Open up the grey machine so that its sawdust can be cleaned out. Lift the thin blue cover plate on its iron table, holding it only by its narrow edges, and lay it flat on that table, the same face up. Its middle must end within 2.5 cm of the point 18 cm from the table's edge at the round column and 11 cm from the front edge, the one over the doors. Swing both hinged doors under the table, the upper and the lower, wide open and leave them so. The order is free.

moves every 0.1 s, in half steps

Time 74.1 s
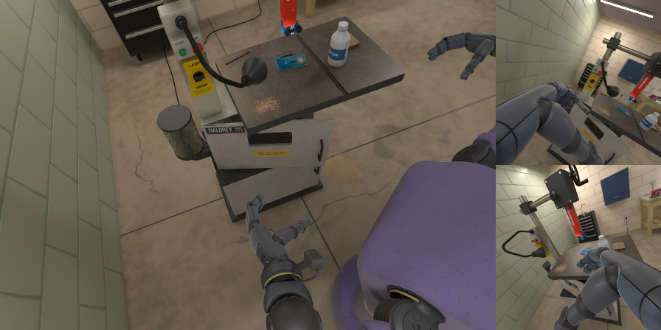C557 R614623388421551467467509594083t517489604i526592607m507592607e706655399 L507627297543546578588497453082t517511604i526408607m507408607e504674217

R502498499 L502498499
R500502500 L500504500e495506508
R498516501e497514499 L498516501e485524518
R497530502e496530500 L498532504e479542527
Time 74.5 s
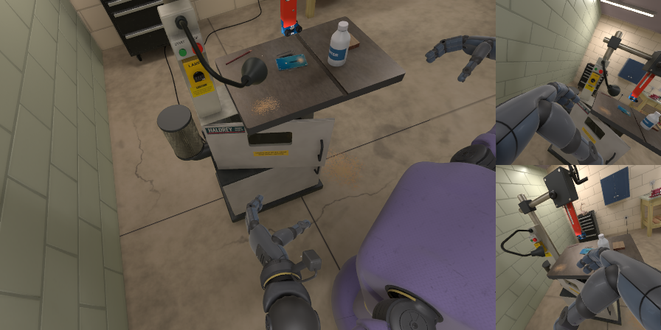C557 R614626389421551467467509594083t517489604i526592607m507592607e706657399 L506630297543546578588497453082t517511604i526408607m507408607e503676219

R497542502499500498500e493542504 L498544504499500498500e479552522
R498552501e492552510 L498552501e482558516
R502546499e492550510 L502544499e482552513
R503536498e491544508 L502536496e483544515
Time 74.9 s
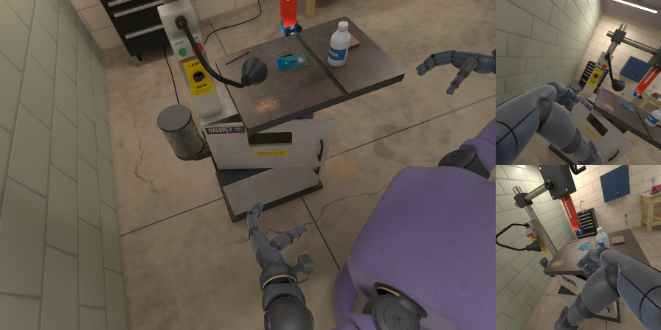C557 R613637389421552467467510594083t517489604i526592607m507592607e704667401 L506641298543546578588496453082t517511604i526408607m507408607e499688222

R503532498e490540506 L503532498e483540518
R503534498e490542506 L503534498e483540515
R503538498e491546508 L503536498e484542512
R505538497e491546508 L504536495e484544512
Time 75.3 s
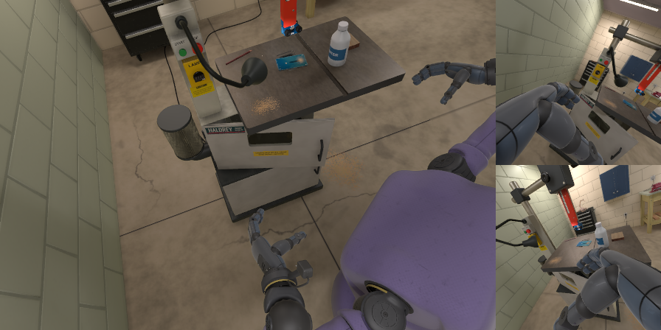C557 R613646389421552467467510594083t517489604i526592607m507592607e702677402 L506650298543546578588496453082t517511604i526408607m507408607e495697225

R506530494501500502500e490542503 L506530494e483538515
R508520493e492534498 L509518495501500502500e480528521
R509506495e497516495 L509504495e489514516
R507498496e501502497
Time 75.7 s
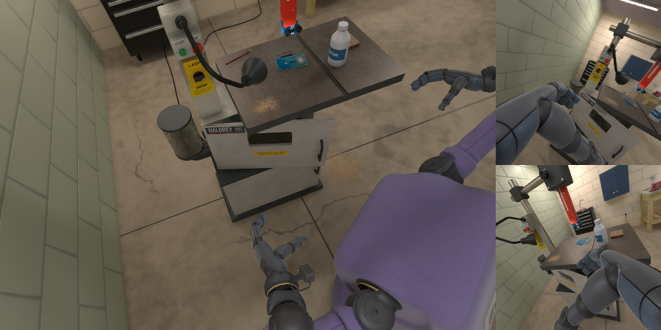C557 R614649388421551467467509594083t517489604i526592607m507592607e701684402 L507653297543546578588497453082t517511604i526408607m507408607e492703228

hold
hold
hold
hold
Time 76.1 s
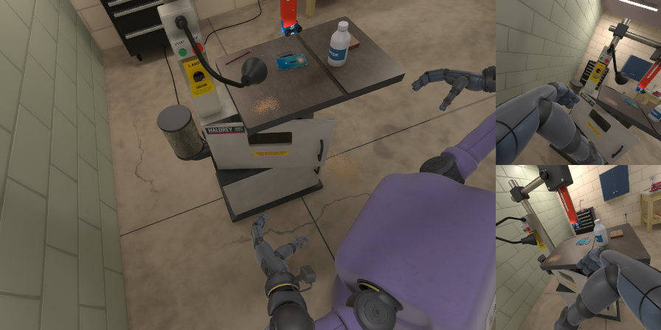C557 R614649388421551467467509594083t517489604i526592607m507592607e701684402 L507653297543546578588497453082t517511604i526408607m507408607e492702228

Rt500496498i500504498m500504498
Rt500489495i500511494m500511494
Rt499485490i500517489m500515490
Rt499484488i500517487m500515489
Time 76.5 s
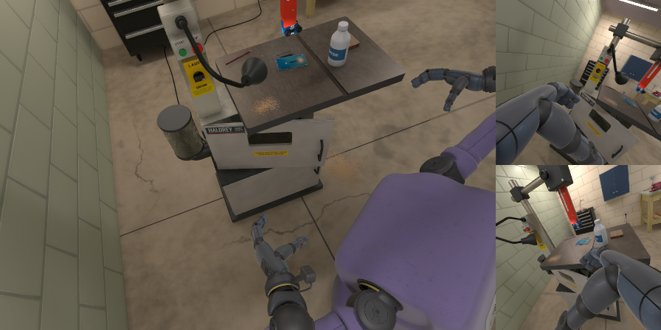C557 R615649388421551467467509594083t516477598i526604599m507604599e701684402 L507653297543546578588497453082t517511604i526408607m507408607e492702228

Rt499489491m500512491
Rt499494494
Rt501497497m500503498
Ri500501499
R498498501t501502502i500494505m500494505
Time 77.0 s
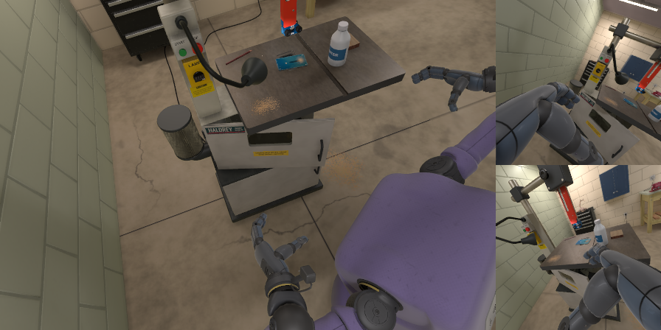C557 R614649388421551467467509594083t516469591i526613592m507613592e701684402 L507653297543546578588497453082t517511604i526408607m507408607e492702228

R486500516502502499500t501509508i500488509m500488509
R471504537504506495500t500511508i500488509m500488509
R453508557505510492500t500509507i500489507m500489507
R441510569504514491500t500506503i500495503m500495503
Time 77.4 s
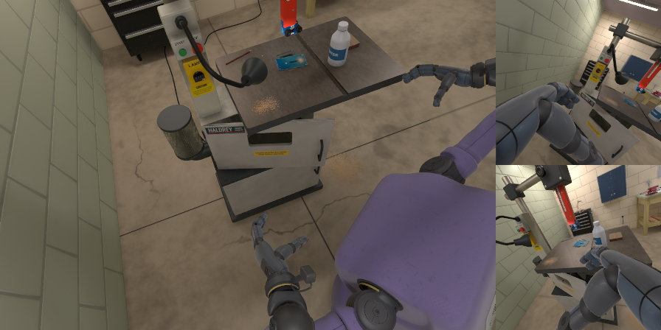C557 R608651396421555471471508595083t517478598i526601602m507601602e700681402 L507653297543546578588497453082t517511604i526408607m507408607e492702228

R437510573504514491500t500504502i500497502m500497502
R437510573506514491500t500503502i500498501
R438514575506514491500t500505502i500489503m500494502
R438516575505514492500t500497499i500499500m500499500
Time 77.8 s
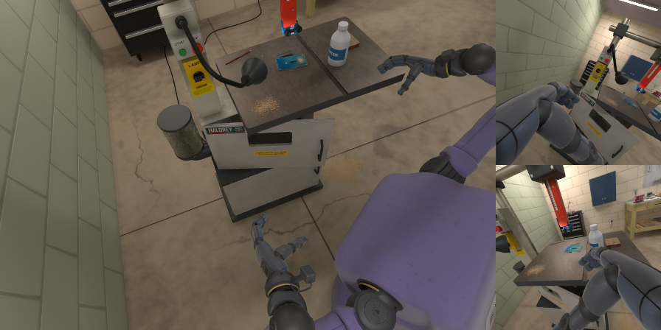C557 R595653411423561480480506598083t517483601i526597603m507597603e694671401 L507653297543546578588497453082t517511604i526408607m507408607e492702228

R437516573505514492500t500502501i500497501m500499501
R439518572506514491500t500513504i500491502m500497501
R439520572506514491500t500503501i500500501m500501500
R439522572505514492500t500498499i500504499m500504499
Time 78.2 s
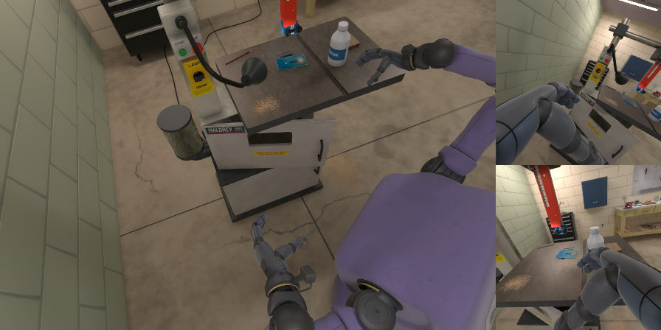C557 R579658430426567492492503600083t517491604i526591605m507591605e683661402 L507653297543546578588497453082t517511604i526408607m507408607e492702228

R440524571505514492500
R441524573506514491500e425472522
R441526573506514491500e419490540
R440528571505514492500e417500544
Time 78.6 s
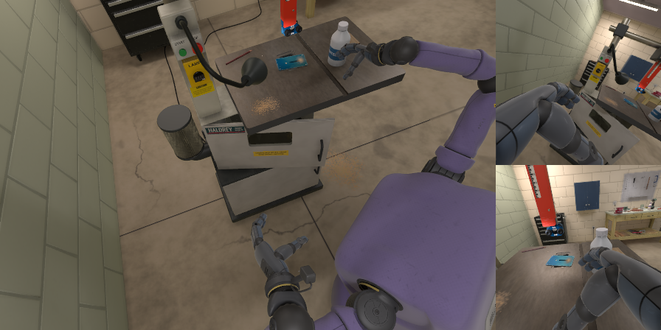C557 R565664446431572502502499600083t517484602i526597604m507597604e668655406 L507653297543546578588497453082t517511604i526408607m507408607e492702228

R440530571505514492500e415508545
R442528570506514491500e411518547
R442530570506512491500e409526546
R444532569505512492500e411530542
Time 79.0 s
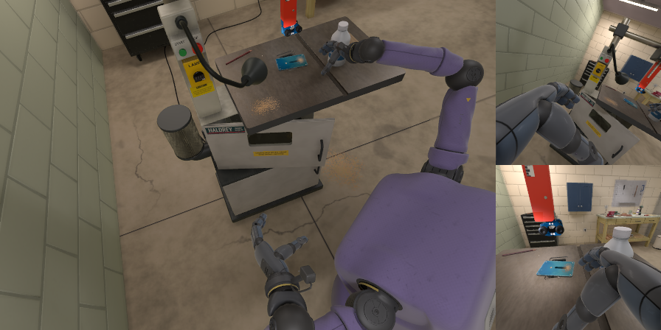C557 R551671462437577511512495599083t517484601i526597604m507597604e649659416 L507653297543546578588497453082t517511604i526408607m507408607e492702228

R454526556503510493500e423528531
R468518540504508495500e440524520
R485508521e463516513 L503498498
R496500505
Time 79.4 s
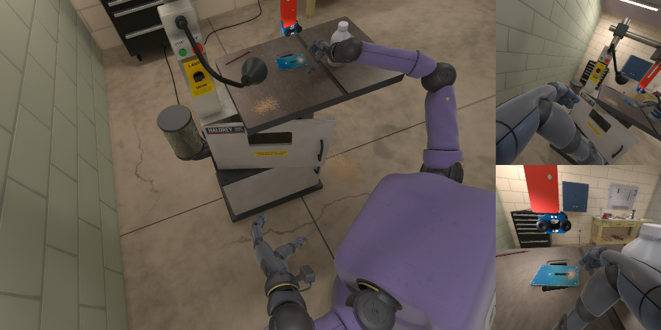C557 R543676472441579516517493598083t517484601i526597604m507597604e638664421 L507653297543546578588497453082t517511604i526408607m507408607e492702228

hold
hold
hold
hold
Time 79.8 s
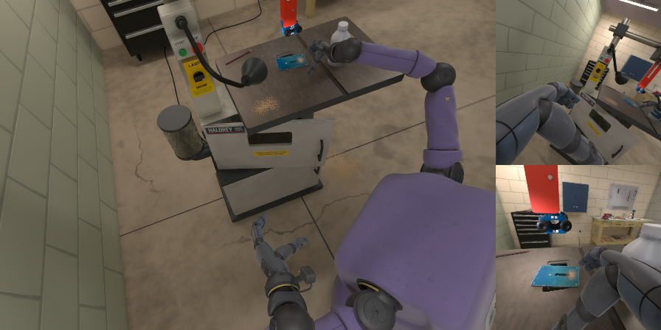C557 R543676472440579516517493598083t517484601i526597604m507597604e638664421 L507653297543546578588497453082t517511604i526408607m507408607e492702228

R506494499
hold
hold
hold
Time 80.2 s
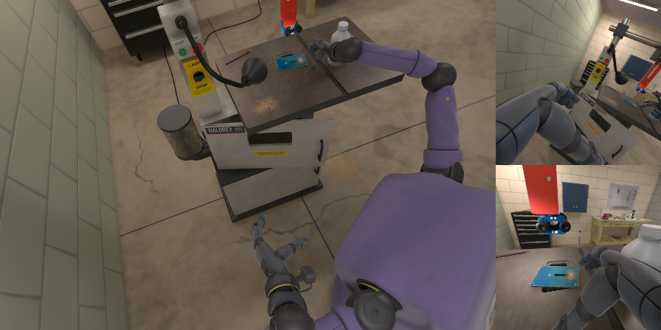C557 R544676472440579516517493598083t517484601i526597604m507597604e638664421 L507653297543546578588497453082t517511604i526408607m507408607e492702228

R486504516501496502500
R470512535500492504500
R457522549500488504500
R453522554501486506500
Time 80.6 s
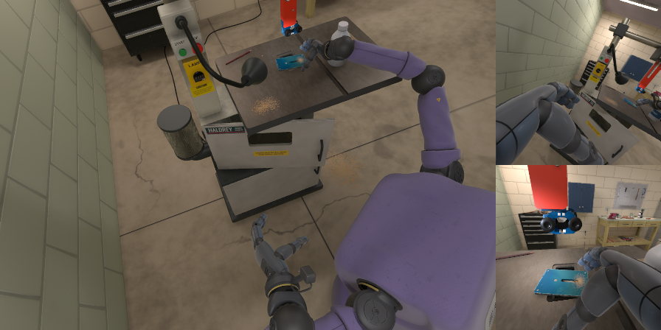C557 R536680480437577512510493599083t517484601i526597604m507597604e632667423 L507653297543546578588497453082t517511604i526408607m507408607e492702228

R459518548501488506500
R467514539501490506500
R470512532503492505500e448544515
R475520529502494503500e455550515
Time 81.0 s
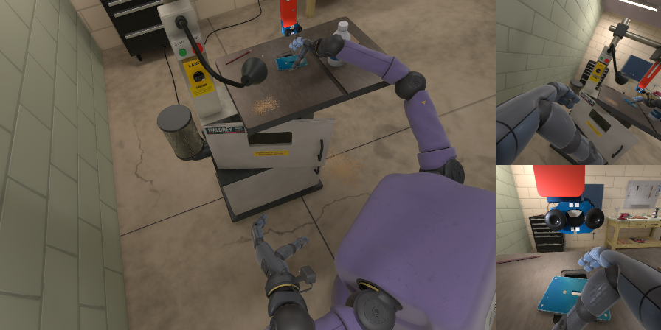C557 R527683489434574508503492600083t517484601i526597604m507597604e622674425 L507653297543546578588497453082t517511604i526408607m507408607e492702228

R487532524500494504500e472540515
R496530516e490530511
R501528509499498503500
R503514501499498503500
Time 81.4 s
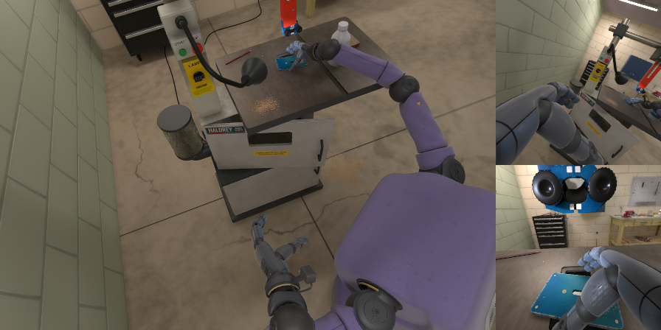C557 R526690492431573505500493600083t518484601i526597604m507597604e620680428 L507653297543546578588497453082t517511604i526408607m507408607e492702228

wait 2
R501502497502500499500t497500500
R501502497
Rt497502501i500497502m500497502
R500500500t497506503i500495503m500495503
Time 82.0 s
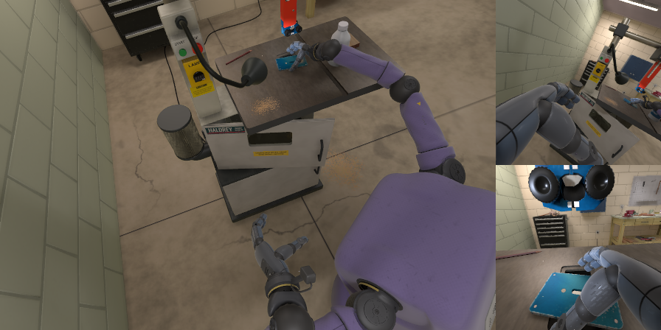C557 R526690492431572505500493600083t519483601i526597604m507597604e621681429 L507653297543546578588497453082t517511604i526408607m507408607e492702228

R499496503t498506503i500494503m500494503
R500494507t498508503i500494501m500494501
R500494507t498509503i500495501m500497501
R500496504t499519504i500487501m500493501e482512501
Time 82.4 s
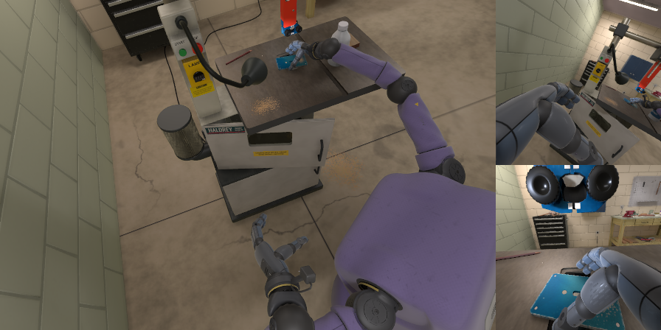C557 R525690493431573505500493600083t518488604i526590607m507590607e618681428 L507653297543546578588497453082t517511604i526408607m507408607e492702228

R502496503t500531504i500479501m500489502e485518502
R504502502t500498499i500501499m500501499e489518505 Le497504507
R504506500t499493498i500504499m500504499
R503508498t498491498m500505499
